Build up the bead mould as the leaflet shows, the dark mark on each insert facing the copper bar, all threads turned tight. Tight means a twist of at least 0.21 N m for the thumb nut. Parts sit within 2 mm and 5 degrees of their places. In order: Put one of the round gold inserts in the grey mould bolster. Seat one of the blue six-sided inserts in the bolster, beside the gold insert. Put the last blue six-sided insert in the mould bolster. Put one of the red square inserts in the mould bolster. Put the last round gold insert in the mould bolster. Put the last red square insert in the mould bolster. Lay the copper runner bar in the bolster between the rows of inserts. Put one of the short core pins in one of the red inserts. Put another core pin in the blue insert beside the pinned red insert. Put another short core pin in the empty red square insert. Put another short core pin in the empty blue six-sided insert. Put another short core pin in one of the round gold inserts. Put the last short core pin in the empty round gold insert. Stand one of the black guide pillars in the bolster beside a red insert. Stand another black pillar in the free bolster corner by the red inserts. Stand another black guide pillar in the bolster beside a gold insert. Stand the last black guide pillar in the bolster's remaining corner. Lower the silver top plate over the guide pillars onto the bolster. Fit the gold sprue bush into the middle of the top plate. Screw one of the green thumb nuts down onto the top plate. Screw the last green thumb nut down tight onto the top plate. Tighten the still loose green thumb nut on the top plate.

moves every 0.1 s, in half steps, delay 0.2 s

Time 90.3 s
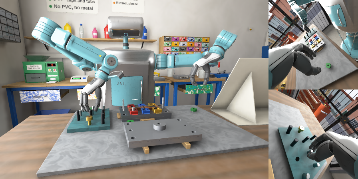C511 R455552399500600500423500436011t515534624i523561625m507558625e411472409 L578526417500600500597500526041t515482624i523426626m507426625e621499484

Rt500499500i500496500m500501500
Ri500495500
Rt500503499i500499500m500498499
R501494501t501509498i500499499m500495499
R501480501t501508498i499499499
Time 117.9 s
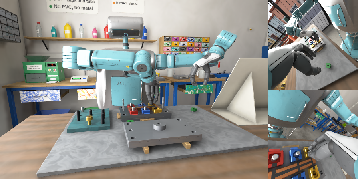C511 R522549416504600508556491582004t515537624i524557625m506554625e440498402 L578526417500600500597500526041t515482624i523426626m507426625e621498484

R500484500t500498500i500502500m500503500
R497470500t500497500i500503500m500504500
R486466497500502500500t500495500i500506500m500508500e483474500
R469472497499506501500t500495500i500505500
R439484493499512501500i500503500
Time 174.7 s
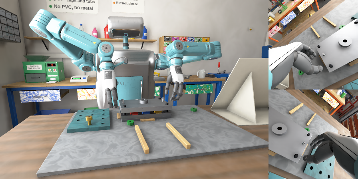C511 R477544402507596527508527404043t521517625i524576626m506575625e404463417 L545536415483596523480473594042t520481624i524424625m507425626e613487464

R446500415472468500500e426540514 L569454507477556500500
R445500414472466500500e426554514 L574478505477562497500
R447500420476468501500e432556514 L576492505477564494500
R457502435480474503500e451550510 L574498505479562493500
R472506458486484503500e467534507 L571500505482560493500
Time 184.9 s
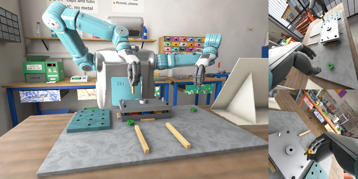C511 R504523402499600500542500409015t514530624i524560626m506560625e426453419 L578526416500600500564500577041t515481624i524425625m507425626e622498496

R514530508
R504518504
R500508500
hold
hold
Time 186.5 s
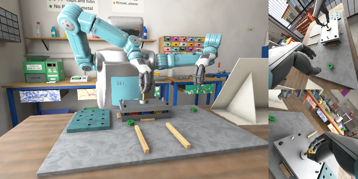C511 R511533406498600502542503409014t514530624i525560626m506560625e434457417 L578526417500600500564500577041t515481624i524425625m507425626e622498496

hold
hold
R497504500t502514496i498492497m500494498
R497500500t500499500i500499500m500499500
R500500500i500501500m500501500
R500500500t500499500i500502500m500502500
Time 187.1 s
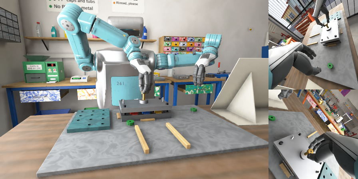C511 R511533406498600502542503409016t514529624i525560626m506560625e434457417 L578526417500600500564500577041t515481624i524425625m507425626e622498496

R500494500t500499500i500502500m500503500
R499488501t500498500i500503500m500503500
R493484507t500492500i499510500m500509500
R484484516497500497500t501494500i499509499
R480490523496500496500t501496500m501506500e479482513
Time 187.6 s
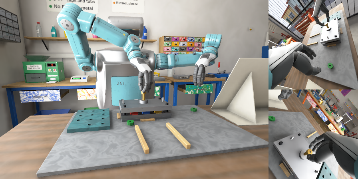C511 R511531407497600502542503409024t514526624i525565626m506565625e433456417 L578526416500600500564500577041t515481624i524425625m507425626e622498496

R477500526497500494500t501500500e483486511
R483514517
R492520509
R496522504
R494524503i500501501
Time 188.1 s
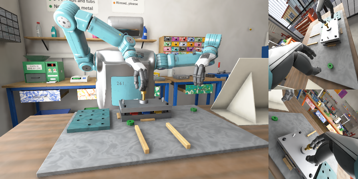C511 R507531411501600500542499409034t515522624i524571625m507571625e429454419 L578526417500600500564500577041t515481624i524425625m507425626e622498496

R496524501
Ri500505502m500501500
Ri500507503
Ri500508503
Ri501509503
Ri501511503
Ri501512503
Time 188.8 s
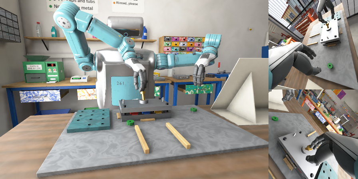C511 R506531412503600499542498409032t515522624i523566625m506572625e429454418 L577526417500600500564500577041t515481624i524425625m507425626e622498496

R497522500i501513503
R496526499i501514502
R496528499i502514502
R496532499i502515502m500499501
R496536499i502515502
R496536499
R494534500i500505501
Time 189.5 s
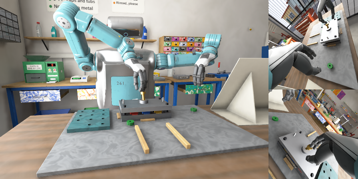C511 R506533412503600498542497409036t515522624i524575626m506572626e430454418 L577526417500600500564500577041t515481624i524425625m507425626e622498496

R494540500i500503501m500500499
R496544499i500502501
R494548500i500501501
R494552500i500500501
R501502496501500501500i500500501
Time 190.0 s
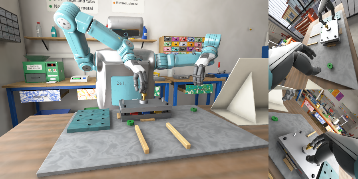C511 R507533412505600496542494410036t515522624i524576626m506571625e430455418 L577526417500600500564500577041t515481624i524425625m507425626e622498496

Ri500499501
Ri500497500
Ri500496499
Ri500496499
hold
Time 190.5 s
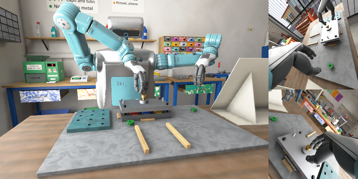C511 R507534411505600495542494410035t515522624i524574627m506571625e430455417 L578526417500600500564500577041t515481624i524425625m507425626e622498496

hold
R500498500501500501500
R500498500504500504500
R499498499506500506500
R499500499507500507500
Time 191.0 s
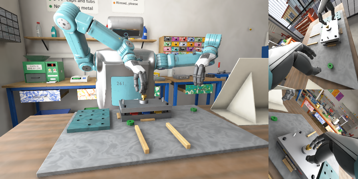C511 R507533411504600497542495409034t515522624i524572626m506571625e430455418 L578526417500600500564500577041t515481624i524425625m507425626e622498496

R500502500
R500508500
R499514501
R497520503
R499518501
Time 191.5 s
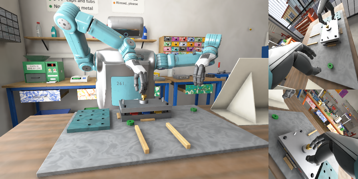C511 R507534411500600500542500409034t515522624i524572626m506571625e431456417 L578526417500600500564500577041t515481624i524425625m507425626e622498496

R497522503
hold
Ri500501500
hold
hold
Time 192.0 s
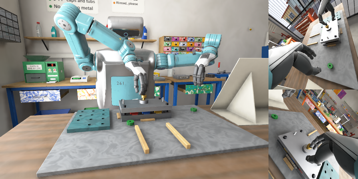C511 R507535411502600499542498409033t515522624i524570625m506571625e431456417 L578526417500600500564500577041t515481624i524425625m507425626e622498496

Ri500502501
R496520501
R496522501e510504499
R496524501
R496526504i500503502
R497530503
R496532501i500505502
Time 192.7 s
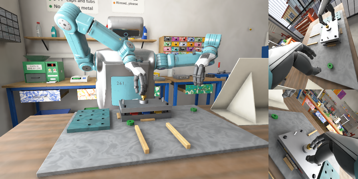C511 R507536411502600498542498409033t515522624i523569624m506571625e431456417 L577526417500600500564500577041t515481624i524425625m507425626e622498496

R496534501
R494534503i501507502
Ri501508502
R496526501
Ri501508502
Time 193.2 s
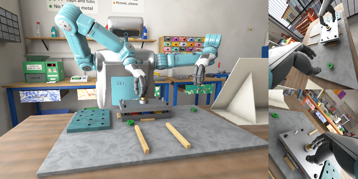C511 R507538411503600498542497409033t515522624i523569625m506571625e432457416 L577526417500600500564500577041t515481624i524425625m507425626e622498496

Ri501509502
Lm500501500
R496518501i502510502 L500506497t500498500i499502500m500502499
R496506501 L499514499500504500500t500493499i499504500m500504499
R497490500i502510502 L496534499500508500500t500497500i500501500m500502500
R499474499i501509502 L490554499500512500500t500501500m500499500
R492454497501498501500i500499500 L487568501500516500500
R479438493500496500500i499494499e452474520 L486572503500518500500
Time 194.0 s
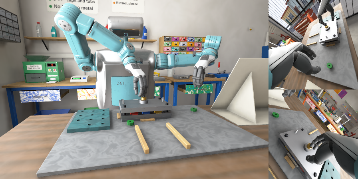C511 R506536412501600500542500409037t515522624i525578627m506571625e431456417 L577531417500600500567500574035t515477624i524427625m507428625e622499497

R452448486500490500500i499493498e424486517 L487574501500518500500
R424472478501484501500e390508509 L487576501500516500500
R404492463501478501500i499498499e368532507 L492570500500512500500
R398498449500476500500e360548513 L494558500
R391500445499474501500e360564524 L499542501
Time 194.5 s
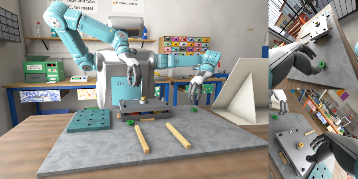C511 R494525408500600501550500414034t515522624i524572625m506571625e407456421 L573550417500600500577500563039t515480624i524426625m507426625e622502495

R384502447499474501500e362574540 L500524500
R375504461500474500500e369580558 L500510500
R371502476501474501500
R371500485500474503500
R374500485499474501500 L500502500
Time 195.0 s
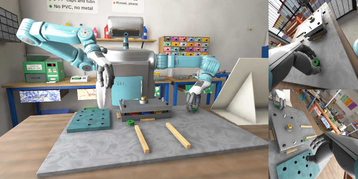C511 R464525396501600501569500427034t515522624i523571625m506571625e372475433 L573558417500600500578500562039t515480624i524426625m507426625e622503495

R381502480499474501500
R387502475500474503500
R405502473500478503500
R431504479500486503500
R459504487500492503500
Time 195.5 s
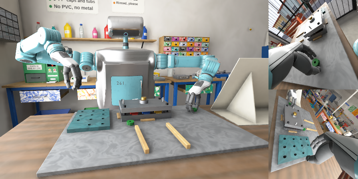C511 R433525392501600500584499445034t515522624i523571625m506571625e358494450 L573558417500600500578500562039t515480624i524426625m507426625e622503495

R483504494
hold
hold
R500500500 Li500501500
L501500501t500496500i500505500m500504500
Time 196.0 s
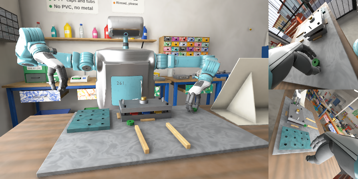C511 R425526390500600500586500450034t515522624i523571625m506571625e357496451 L573558417500600500578500562039t515480624i524426625m507426625e622503495

L501500501500498500500
L501500501t500496500i500505500m500504500
Lt500496500i500505500m500504500
Li500505500m500504500
Lt500497500i500505500m500504500
Lt500496500i500506500m500504500
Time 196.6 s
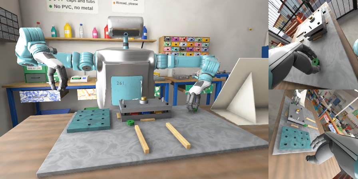C511 R425526390500600500586500450034t515522624i523571625m506571625e357496451 L573558417500600500578500563028t516475624i524433625m507431625e622503495

Lt500501500i499500500m500504500
L500498500t500499500i499502500m499500500
L500494500t500494499i499504499m500501500
L499476499t501488497i500506498m500503498
L494456500500504500500
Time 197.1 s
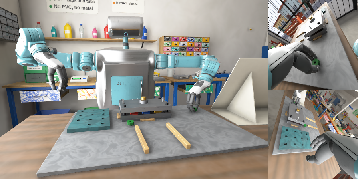C511 R425526390500600500586500450034t515522624i523571625m506571625e357496451 L573558417500600500578500563025t515475625i524436626m506435625e622503496

L482432496500518500500i499506498m500505498
L465418493500534500500
L446418489500550500500t501490498i499507499
L432432486500562500500t501488497i499508498
L425460485500570500500t501487497m499506498e477474398
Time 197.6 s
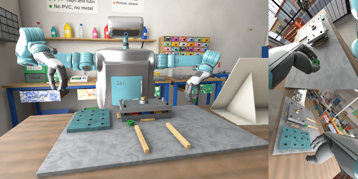C511 R425526390500600500586500450034t515522624i523571625m506571625e357496451 L568542416500600500587500549022t515473624i524436625m507435625e622499487

L424484483500572500500t501486497e467478394
L425496485500572500500e459486394
L424500486500572500500e452492398
L426502486500570500500
L431500485500564500500
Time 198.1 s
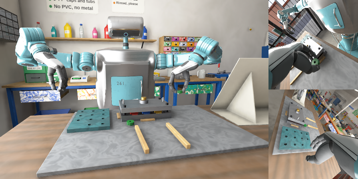C511 R425526390500600500586500450034t515522624i523571625m506571625e357496451 L549535413500600500599500487021t515473624i525437626m506435625e612495460

L445502487500550500500
L462502493500536500500
R500500500 L480506497500520500500
L493510499
L500510500
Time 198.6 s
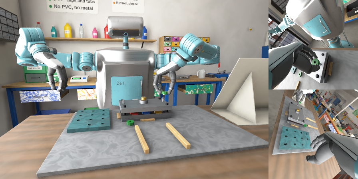C511 R425526390500600500586500450034t515522624i523571625m506571625e357496451 L534535410500600500583500444021t515473624i525437626m506435625e600495444

L500506500
L500504500
hold
hold
hold
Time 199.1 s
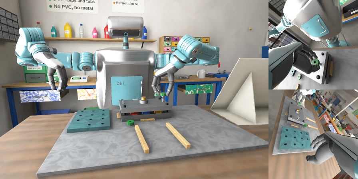C511 R425526390500600500586500450034t515522624i523571625m506571625e357496451 L534537410500600500582500443021t515473624i525437626m506435625e600496444

hold
L501500501t502480494i498511496m500508497
L501504504t502477493i497512496m500510497
L501508504501500499500t502476492i497513496m500511496
L500512503
L500512500
L500512500
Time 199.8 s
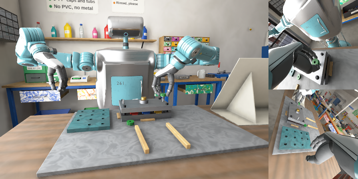C511 R425526390500600500586500450034t515522624i523571625m506571625e357496451 L534538411501600501582500443021t515472624i524438626m506436625e600497444

L501512501e501498501
L500512500
L500512500
hold
L500504500
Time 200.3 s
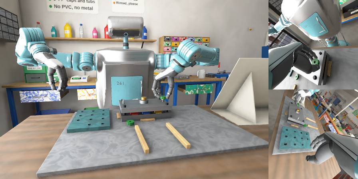C511 R425526390500600500586500450034t515522624i523571625m506571625e357496451 L534541411501600501582500443020t515472624i524437626m506436625e600497444

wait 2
Lt501483495i498509497m500508497
L500500500500498500500t500495499i500503499m500502499
Lt500501500i500499500m500499500
L500500500500502500500t500501500i500499500m500499500
L496500504t500501500i500498500m500498500
L489500506499500501500t500502500i500498500m500498500
